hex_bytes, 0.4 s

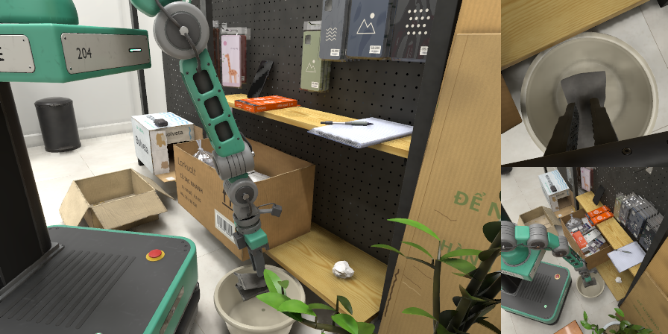R 25 593 747, 19 98 8, 41 0 -91, 18. Camera 785, 0 36 93, 100 0 0

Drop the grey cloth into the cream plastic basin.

8267FF6A78008008004E4
